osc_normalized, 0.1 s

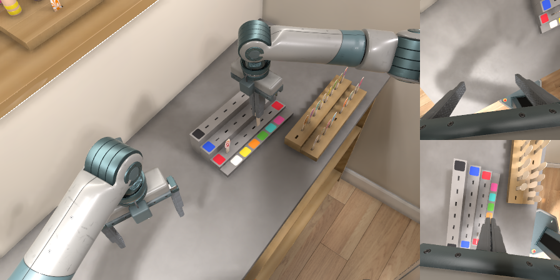R 650 -74 155, 1 -7 -100, -95 -30 1, 1. L 471 316 213, 0 0 -100, 0 -100 0, 128. Base. Camera 123 288 952, 53 -21 -82, -47 -88 -8

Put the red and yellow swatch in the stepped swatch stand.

[0.024, 0.097, -0.043, -0.012, 0.006, -0.018, 1.00, 0.000, 0.000, 0.000, 0.000, 0.000, 0.000, -1.00, 0.000, 0.000, 0.000]
